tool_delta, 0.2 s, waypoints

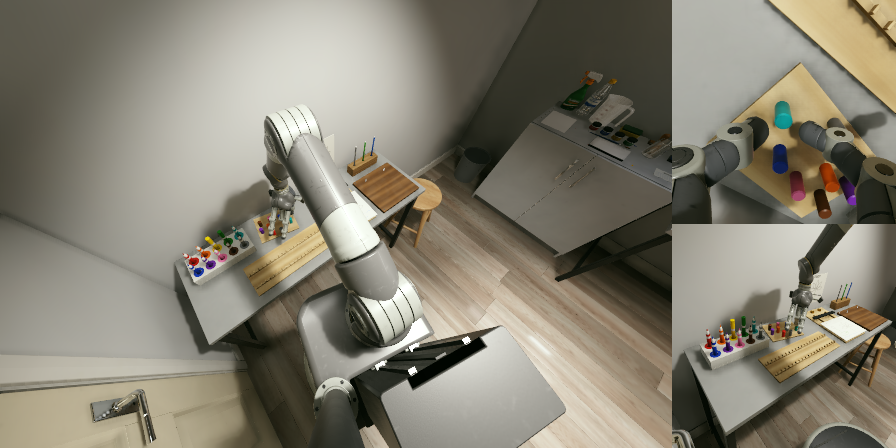R -224 884 599, -1 100 -5, -29 -5 -96, 26, tips 0 -25 176, 30 122 159, 0 23 178, -30 124 157. Base. Camera 1702, 0 85 53, 100 0 0

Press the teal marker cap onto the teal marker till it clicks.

R500500514500500500500t500500500i500503497m500499500r500500500 B499500500
